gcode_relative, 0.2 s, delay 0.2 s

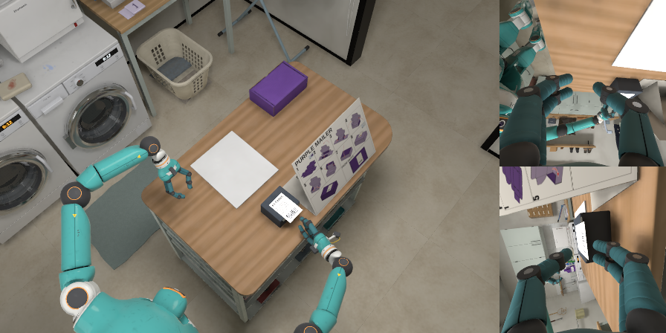R 662 -253 974, 46 85 -25, -13 -21 -97, 30, tips 0 -24 145, 12 23 147, -12 23 147. L 536 199 1071, -10 -53 -84, 98 -20 0, 30, tips 0 24 145, 12 -23 146, -12 -23 146. Base. Camera 37 -419 2575, 41 26 -87, 48 -88 -4

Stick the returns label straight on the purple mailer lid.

T1 G91 G1 X5.8 Y10.9 Z-1.7 A0.1 B-0.3 C0.1 S30.3
T2 G91 G1 X0.0 Y0.0 Z0.0 A0.0 B0.0 C0.0 S30.1
